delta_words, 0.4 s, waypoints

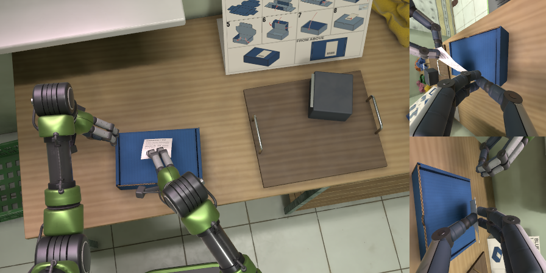R -128 1185 279, -38 56 74, -3 -81 59, 0, tips 0 -8 145, 12 6 146, -12 5 146. L -246 1203 332, 63 76 -15, -76 64 7, 0, tips 0 6 144, 12 -3 146, -12 -3 146. Base. Camera 1354, 0 96 27, 100 0 0

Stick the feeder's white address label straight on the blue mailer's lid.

R left 1 down 43 near 6t500508497i500491496m500492496 L right 14 down 2 away 3 tipnear 1 cw 3 tipleft 1t500500500i500501500m500501499 B500500500
